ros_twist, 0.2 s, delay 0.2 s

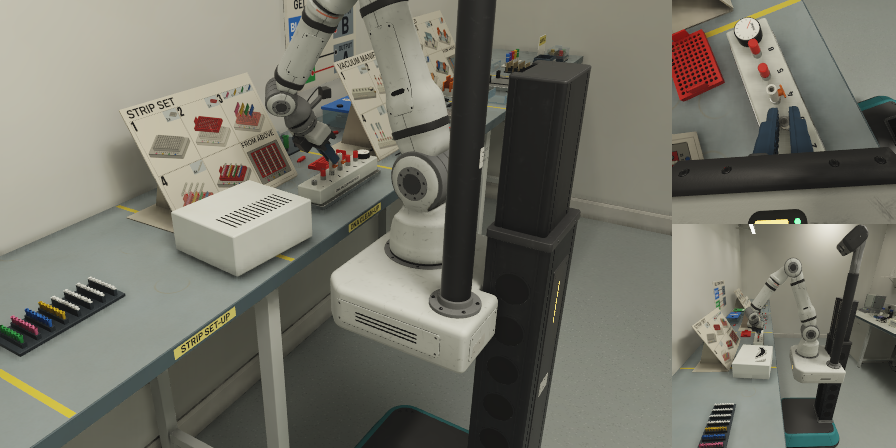R 411 -166 947, -16 -60 -79, -96 27 -1, 11. Base. Camera -444 1002 1463, 53 -73 -43, -82 -58 -2

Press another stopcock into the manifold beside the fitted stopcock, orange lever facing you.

twist: {linear: {x: -0.001, y: 0.001, z: -0.026}, angular: {x: 0.00, y: 0.00, z: 0.00}}
gripper: {position: 0.000}
cmd_vel: {linear: {x: 0.000, y: 0.000}, angular: {z: 0.00}}
